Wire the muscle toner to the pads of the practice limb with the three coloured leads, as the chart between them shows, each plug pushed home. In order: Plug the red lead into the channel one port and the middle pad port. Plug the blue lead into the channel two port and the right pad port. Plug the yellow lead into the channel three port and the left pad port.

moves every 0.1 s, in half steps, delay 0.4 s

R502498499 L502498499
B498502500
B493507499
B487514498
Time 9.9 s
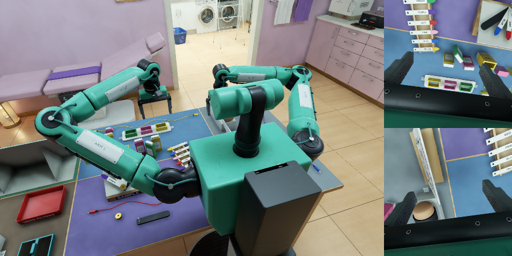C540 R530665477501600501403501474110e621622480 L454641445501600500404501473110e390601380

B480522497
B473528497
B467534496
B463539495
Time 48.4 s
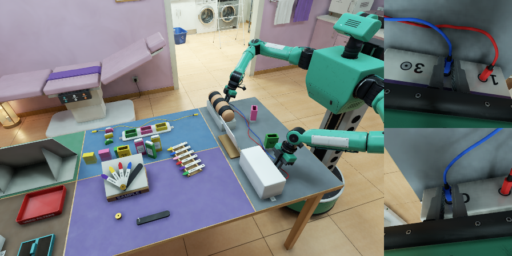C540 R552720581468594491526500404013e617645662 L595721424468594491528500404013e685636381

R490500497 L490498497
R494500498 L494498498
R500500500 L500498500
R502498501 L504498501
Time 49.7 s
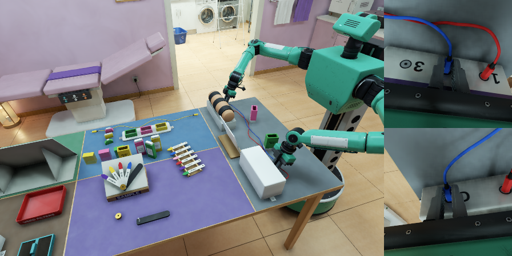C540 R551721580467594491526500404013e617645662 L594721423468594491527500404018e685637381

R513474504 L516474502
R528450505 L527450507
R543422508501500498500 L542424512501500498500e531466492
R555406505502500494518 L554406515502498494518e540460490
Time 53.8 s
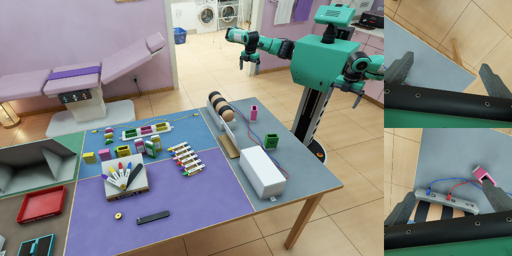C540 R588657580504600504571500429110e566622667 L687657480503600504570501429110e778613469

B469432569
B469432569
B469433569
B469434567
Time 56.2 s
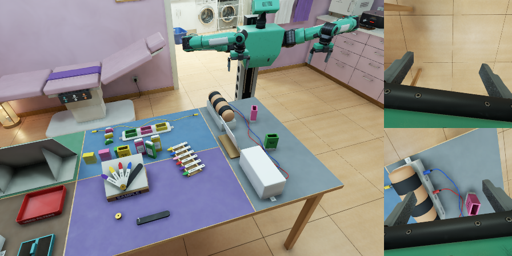C540 R571658588500600505600500510110e492622629 L711657601499600505600500509110e781612660

B500480501
B500475501
B500471501
B500466502
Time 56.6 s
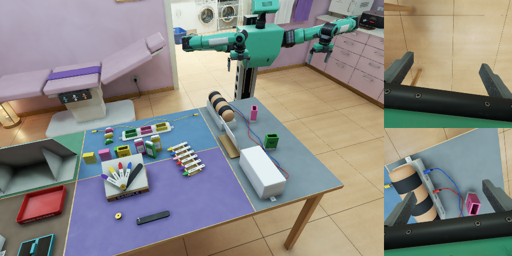C540 R569657587499600505600500510110e488622628 L709658601499600505600501510110e776613660

B500462502
B501458502
B501454502
B500450503
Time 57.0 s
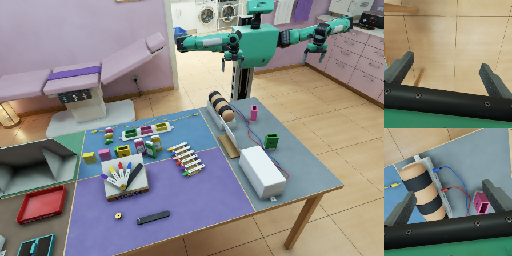C540 R560657586499600505599500510110e480622627 L700657601499600505600501510110e768612660

B500446503
B501443503
B501440503
B500437504
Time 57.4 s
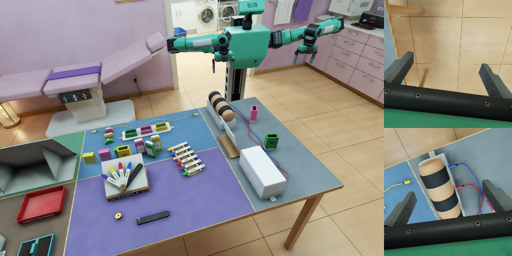C540 R541657583499600505599500511110e458622623 L680657599499600505599501511110e746612658

B500435504
B501432503
B501430503
B501428504
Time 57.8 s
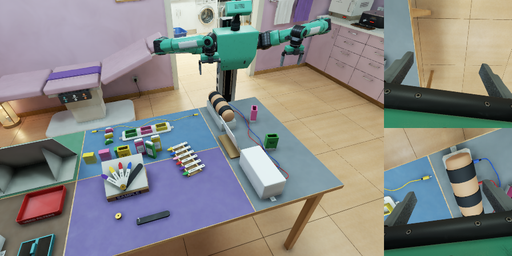C540 R520657580499600505599500512110e440622620 L660657597499600505599501512110e727612657

B500427504
B500426504
B501424504
B501423505
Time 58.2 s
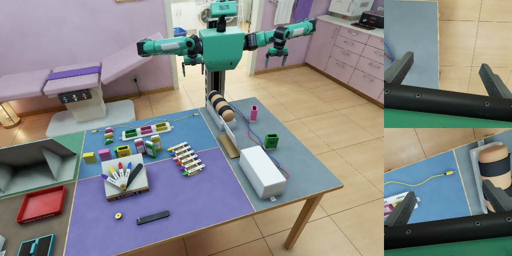C540 R489657575499600505599500513110e405622613 L628657594499600505599500513110e692612654

B501424504
B501423504
B501423504
B500425504
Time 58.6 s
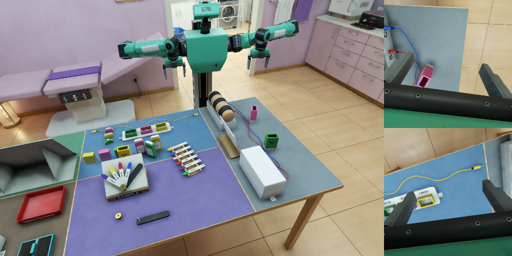C540 R463657571499600505599500514110e381622608 L602657591499600505599501514110e668612652

B500426504
B501426504
B501427504
B501429504
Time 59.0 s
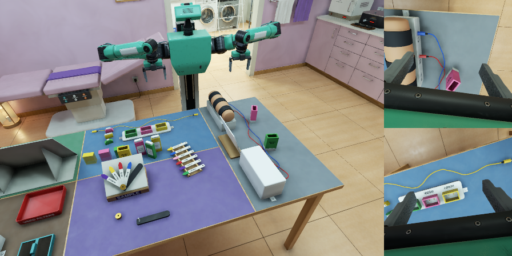C540 R432658565499600505599500515110e350622601 L571657586499600505599500515110e636612649

B501432504
B500434504
B500436503
B501439503
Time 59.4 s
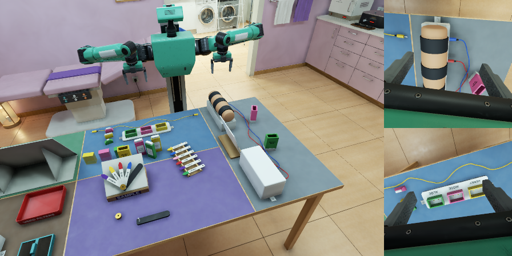C540 R399658558499600505599500517110e313622593 L537657582499600505599500516110e598612645

B501442503
B500445503
B500448503
B500453503
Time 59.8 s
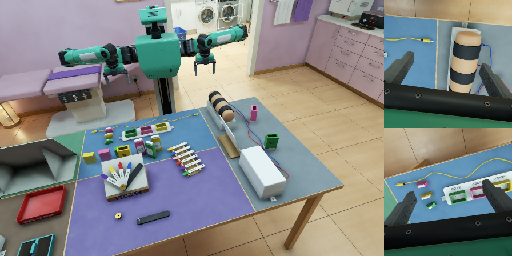C540 R375658553499600505598500518110e293622588 L513657578499600505598500517110e578612642

B500456502
R504498503 B501460502
B501465502
B500470502
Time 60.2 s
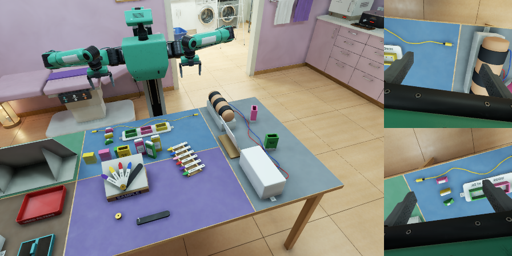C540 R353658548499600505598500518110e270622582 L491657574499600505598500518110e555612639

B500473501
B500478501
B500483501
B500487501
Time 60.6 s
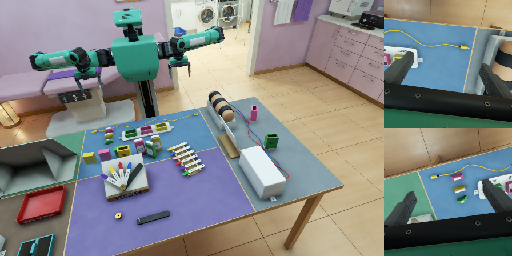C540 R337658544499600505598500519110e254622578 L474657571499600505598500519110e538612636

B500492501
hold
hold
hold
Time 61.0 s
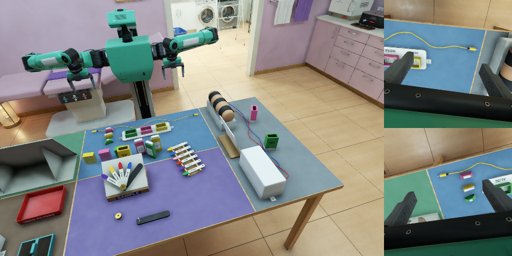C540 R328658543499600505598500519110e245622575 L465657570499600505598500519110e529612635

hold
hold
hold
hold
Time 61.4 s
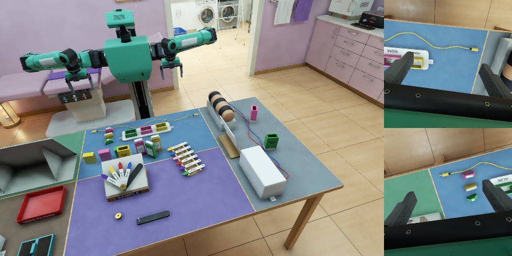C540 R326658542499600505598500520110e243622575 L464657570499600505598500519110e527612635

hold
R500506498496512499495 L508506499496488499495
R501516492494528499484 L517516495492472499484
R502526486490542500500 L526526492490458496500
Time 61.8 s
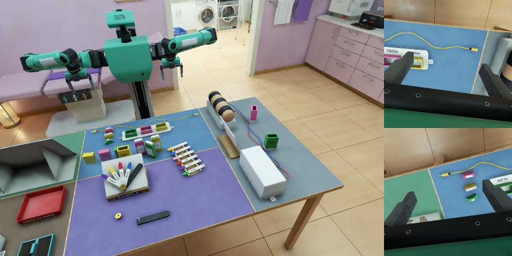C540 R326658542499600505598500520110e243622575 L464657570499600505598500519110e527612635

R505532483486552502489 L532532489487448494489
R503538480484560501500 L539538488485440493500e509512520
R503540480485564504489 L541540489485436491489
R501540482485564505500e512496488 L542538489488434490500
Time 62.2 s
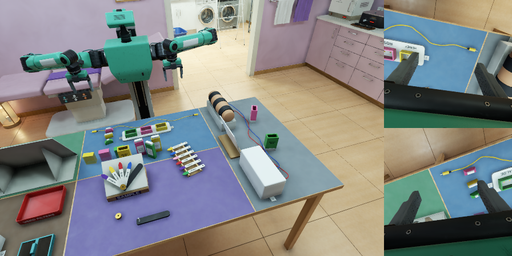C540 R327660541500600502600500506094e243622575 L466660569499600501595500533094e528614637

R499540480484564507488 L542538489490436488489
R499538480486564510500 L544538489490436486500
R499540484488564510489 L544540491491436484488
R499540484488564512500 L542538491493436484500e493500481
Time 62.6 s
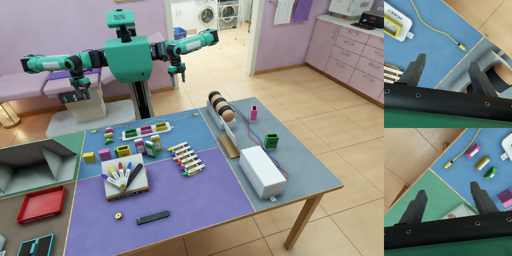C540 R327668536496600492593501462072e243624574 L475668566507600493571500570072e530617641

R499544484489564514490e541496464 L542542493495436485490e490498474
R498560486491562515500 L541558495499436484500e492504466
R500580488494558513497 L537580496500442486497e489512458
R499600492496542510500 L527600497500458490500
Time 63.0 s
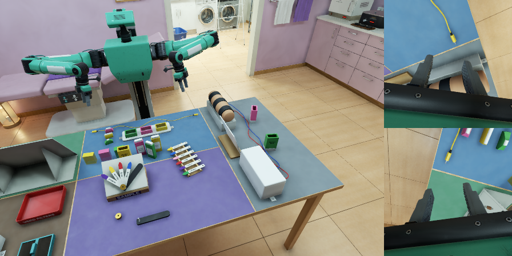C540 R327677532484598486565500424049e247623570 L484677564521598494530500595049e530619640

R499610496497524506500 L514608498499476494500
R498608502 L504606503499490496500
R498596502500502500500 L499596504
R498572502e512530488 L498572502500500500500
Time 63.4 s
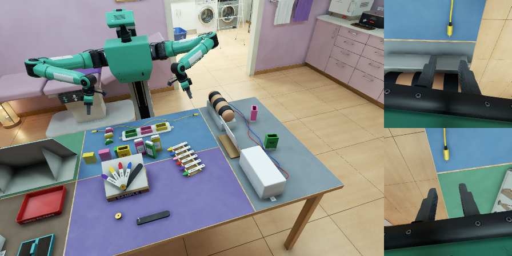C540 R327692528468595492526500404036e256625562 L493692562532595505486499599036e529620634

R500548502 L498548502500500502500
R500522502498500500500 L498522502
hold
R500498502
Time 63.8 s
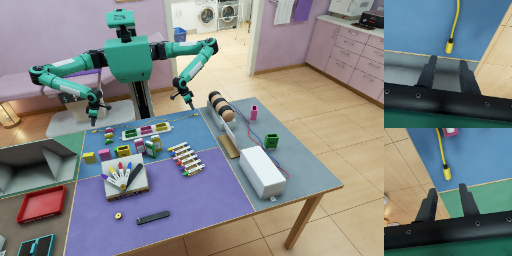C540 R327716528466594494520501402036e260636557 L494716562534594508479500598036e528629627

hold
hold
hold
hold
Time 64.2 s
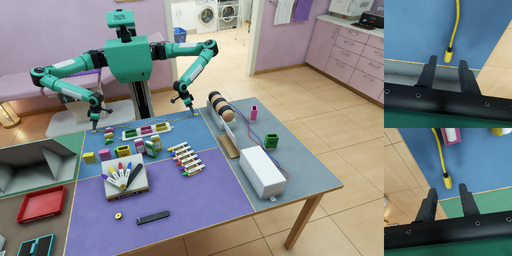C540 R327719528466594493520500402036e261637557 L494719562533594507479500598036e528630626

hold
L498498500
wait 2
L500498502
R497506504500500500495 L505506505500500500495
R493522503 L513524508
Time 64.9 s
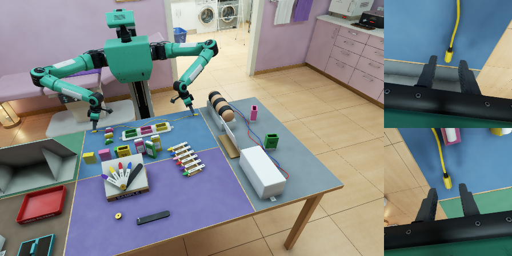C540 R327719528466594493520500402036e261637557 L494719562533594507479500598036e528630626

R492532501500500500493 L515534509500500500493
R492530501 L513532508
R492526501 L509526506
R490524500 L509524506e502522500
R492518501 L506516503e504522503
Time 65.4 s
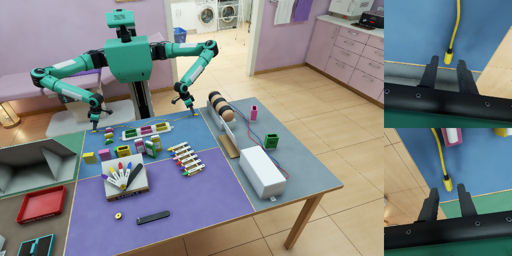C540 R326722528466594493520500402028e261638556 L496722563533594507479500598028e528632626

L502506502
R500498502500500500497 L500500502500500500497
L500498502500500500497
hold
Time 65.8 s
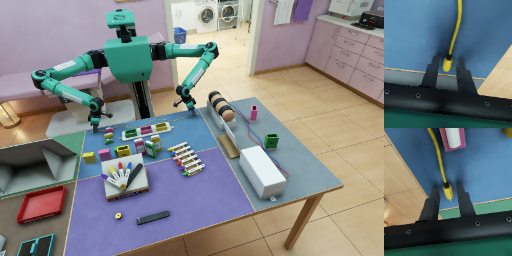C540 R325728528466594493520500402028e260642557 L498729564533594508479500598028e529637628

hold
hold
R498500502500500500475 L500498502498500498475
hold
L498498502500500500500
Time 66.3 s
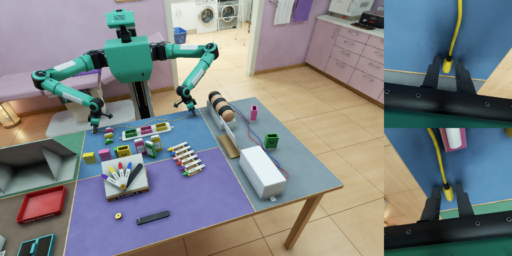C540 R325728528466594494520500402025e260642557 L498729564533594508479500598025e529637628

hold
hold
hold
L500498502
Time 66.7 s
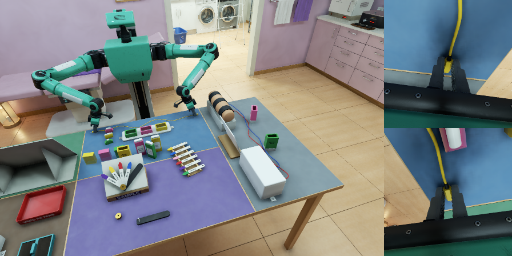C540 R325728528466594494520500402013e260642557 L498729564534594507479500598013e529637627

hold
hold
R498500502
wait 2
R500478502 L498476502
R502452502e495472503 L496452501
R506424503 L492424501
R507406505 L492404501
R507392505500498500500 L492392501
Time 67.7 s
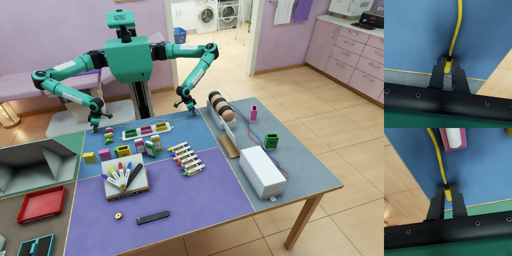C540 R325727528466594494520501402013e260642557 L498727564534594507479500598013e529636628

R508386503 L489386502500502500500
R503386505500492498500e491450517 L486386502500508500500e498460514
R499386508501482496500e484452524 L483386503502518502500e496456513
R492386511503470492500e472460532 L475388506501530506500
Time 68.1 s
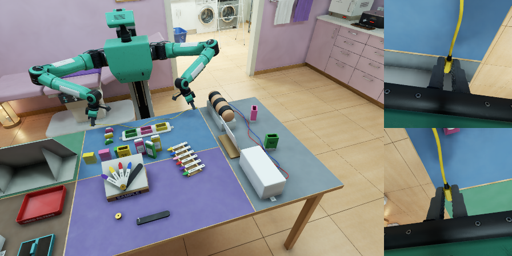C540 R326708528466594493520500402013e258633559 L497708563533594507479500598013e530630632

R486392512504460489500e465468539 L468390509500540510500
R479398515506450487500 L464396510502552513500
R475402516506442487500 L459402513504558515500
R473406516508438487500 L459408513504560515500
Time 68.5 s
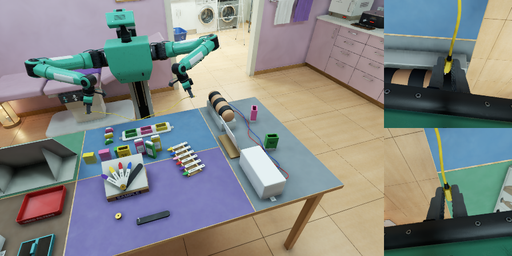C540 R326687529469595490530500404013e256625562 L494687563532595504489500599013e530624635

R473410518510440490500 L459410513506560513500
R477416518512444492500 L463416514508556512500
R479426517509450493500e484490524 L467426513508550512500e490474498
R484444511507462495500e491488517 L476444510507538509500
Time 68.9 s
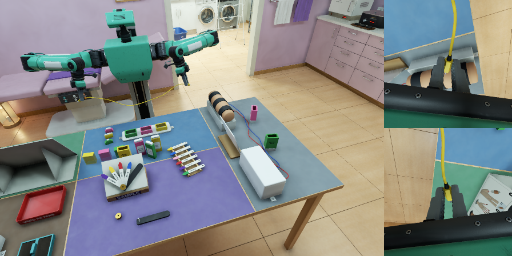C540 R321663532485598486568499427013e244620575 L484663566520598493533500594013e531618642

R488462510507474497500 L484462507503526505500
R495480505 L491480505
L497494504502504500500
R500498502500500500500
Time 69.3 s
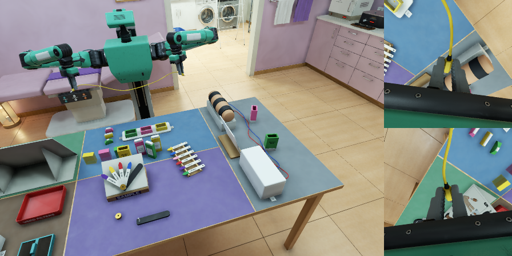C540 R317649535495599488588499453013e240619580 L478648567510599492562500578013e530614643

hold
hold
L500498502
hold
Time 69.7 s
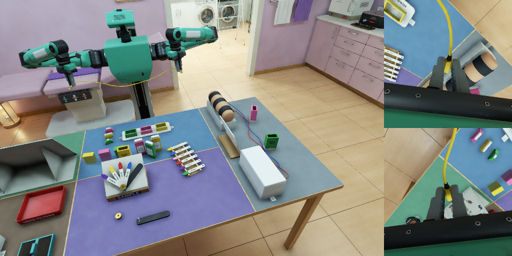C540 R316645535496600491592500460013e239618581 L476645568508599493569500572013e529612642

R502498502
hold
hold
hold
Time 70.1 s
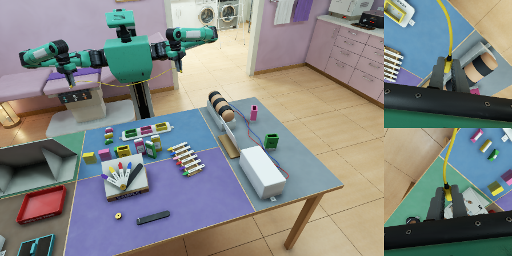C540 R316645536497600491592500460013e239618581 L476645568508599493569500572013e529612642

hold
hold
hold
B500501500
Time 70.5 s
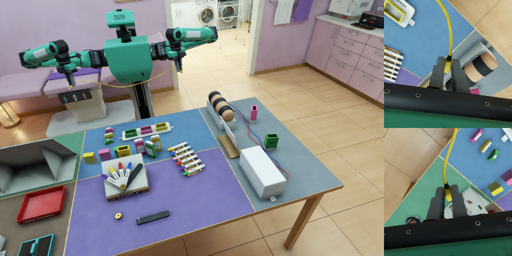C540 R316645536497600491592500460013e239618581 L476645568508599493569500572013e529612642

B499504499
B498508497
B498513496
B497518495
B496522494
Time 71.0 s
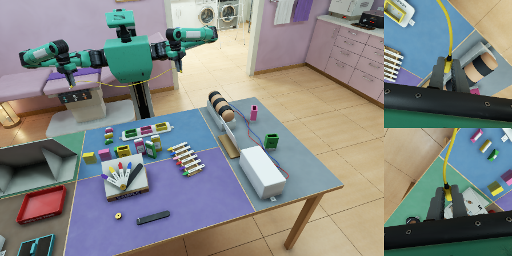C540 R316645536497600491592500460013e240618581 L477645568508599493569500572013e529612642

B496525493
R501498504 B496529492
B495534491
B494537490
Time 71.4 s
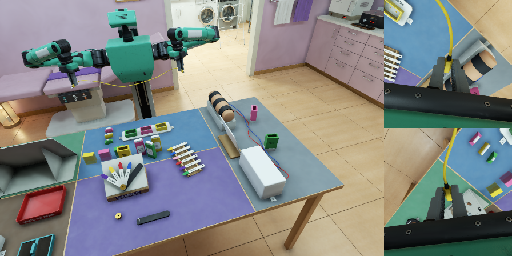C540 R319645538497600491591499459013e243618584 L480645569508599493570499572013e533612642

B493541489
B492545488
B492549486
B492551485
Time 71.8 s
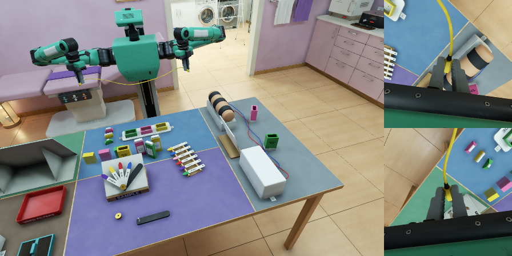C540 R328645544496600491590499457013e253618592 L489645570508599493571499570013e544612643

B491555485
B491558484
B491560483
B490563483
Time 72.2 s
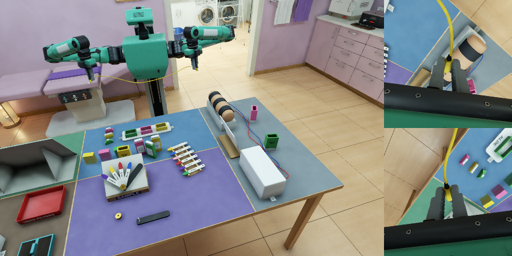C540 R342645552496600491589499454013e268618603 L504645573507599493574500567013e561612643

B489565482
B489567481
B489570481
B489571481
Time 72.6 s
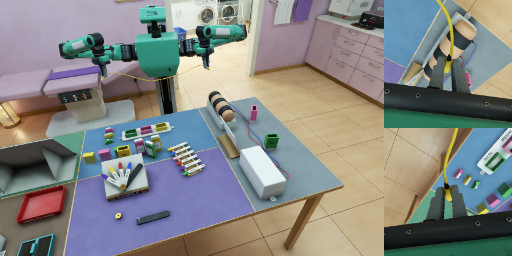C540 R359645562496600491586499450013e288618616 L522645575507599492577500564013e583612643

B489573480
B489574479
B489575479
B488575479
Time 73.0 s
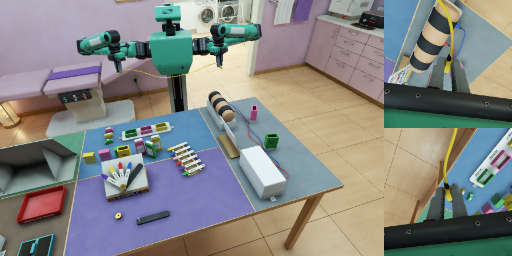C540 R381645573495600492583499445013e312618631 L544645577507599492580500559013e609612641

B488576479
B488576479
B489576479
B489576479
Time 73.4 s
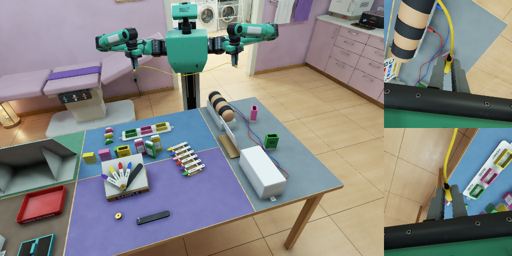C540 R405645583495600492580500440013e340618645 L568645578506599492584500554013e636612637

B488576479
B488575479
B489573480
B489572480
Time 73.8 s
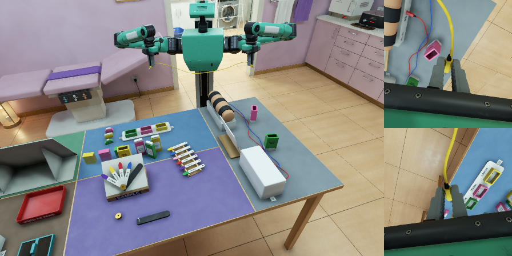C540 R434645594494600492575499434013e377618661 L596645576505599491588500548013e672612630

B489571480
B489569481
B489567482
B490565482
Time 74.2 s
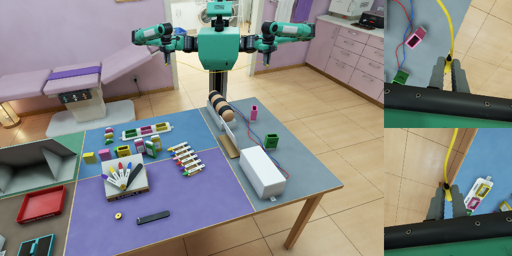C540 R456645600493600493572500430013e400618670 L618645574505599491590500544013e692612625

B490563482
B490561483
B491557484
B492554485
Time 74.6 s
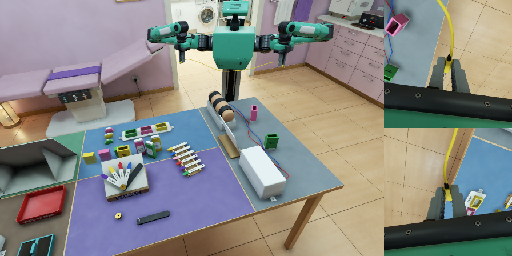C540 R481645605493600493568500426013e428618678 L640645570504599491592500538013e718612617

B492551486
B492548487
B493544488
B493541489
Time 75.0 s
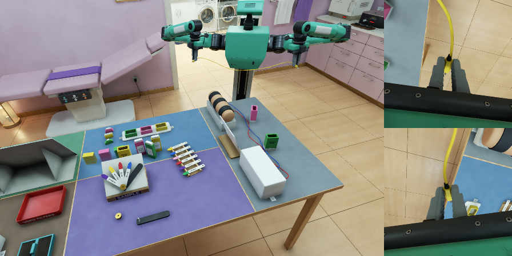C540 R502645609493600493564500423013e453618684 L660645566504599490594500534013e739612608

B494537490
B495533491
B495529492
B496525493
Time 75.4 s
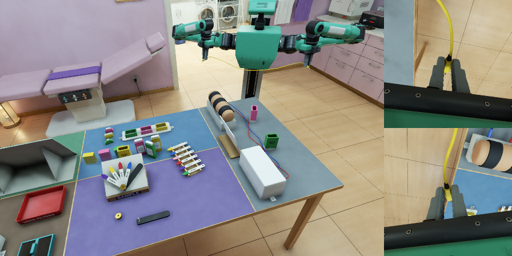C540 R519645611492600494561500421013e473618688 L675645561503599490595500530013e756612601

B497520494
B497516495
B497512497
B499508498
